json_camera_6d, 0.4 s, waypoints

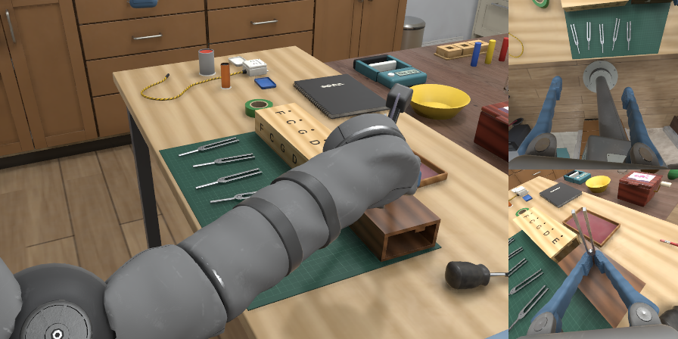R 190 14 763, 29 8 95, 94 14 -30, 3. L -158 -259 731, 1 86 51, 17 50 -85, 124. Camera 1275, -1 -86 -51
{"right": {"position": [0.190, 0.014, 0.763], "rotation": [0.161, -0.986, 0.039, 0.944, 0.142, -0.298], "gripper": 0.003}, "left": {"position": [-0.158, -0.259, 0.731], "rotation": [0.985, -0.096, 0.140, 0.170, 0.503, -0.848], "gripper": 0.124}}

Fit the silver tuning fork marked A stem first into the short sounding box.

{"right": {"position": [0.190, 0.014, 0.763], "rotation": [0.160, -0.986, 0.039, 0.944, 0.142, -0.298], "gripper": 0.015}, "left": {"position": [-0.158, -0.259, 0.731], "rotation": [0.985, -0.096, 0.140, 0.170, 0.503, -0.848], "gripper": 0.124}}
